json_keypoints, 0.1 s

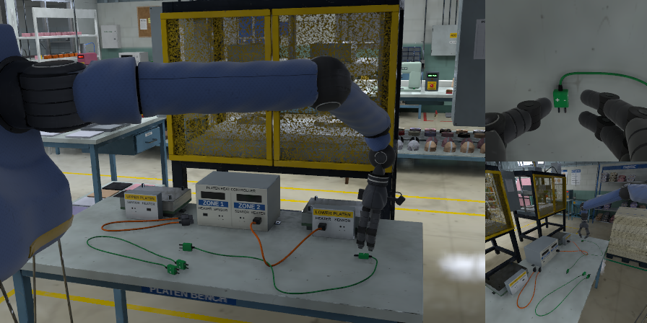R 713 -812 64, -7 11 -99, -99 8 7, 35, tips 0 -30 176, 15 28 178, -15 28 178. Base. Camera -834 -930 700, 92 30 -24, 31 -95 -3
{"arm": {"points": [721.1, -825.7, 182.7, 740.7, -814.3, 61.6, 685.8, -810.0, 65.7], "thumb": [0.0, -29.9, 176.3], "index": [15.2, 27.6, 178.3], "middle": [-15.2, 27.9, 177.9]}, "base": [0.0, 0.0, 0.000]}

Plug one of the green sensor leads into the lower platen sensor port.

{"arm": {"points": [727.5, -822.4, 180.2, 742.1, -812.9, 58.3, 687.4, -818.0, 63.9], "thumb": [0.0, -30.4, 176.3], "index": [15.2, 27.8, 178.7], "middle": [-15.2, 28.0, 178.4]}}
